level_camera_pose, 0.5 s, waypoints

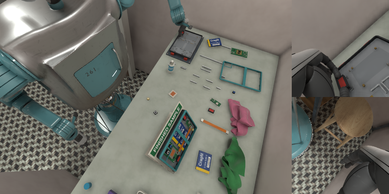R -417 831 147, -60 78 17, 66 61 -45, 96, tips 15 -12 123, 21 106 124, 4 106 125. L 236 669 811, 5 100 1, -49 3 -87, 15, tips 17 -26 107, 17 -66 108, 6 -45 63. Base. Camera 1544, -2 90 44, 100 2 0
R396708287440578517566561455096t500500500i500500500m500500500 L559667453505600501451503413015t500500500i500500500m500500500 B500500500

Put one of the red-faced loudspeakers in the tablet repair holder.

R396708287440578517566561456096 L559670453505600501450503413000t501494498i501507498
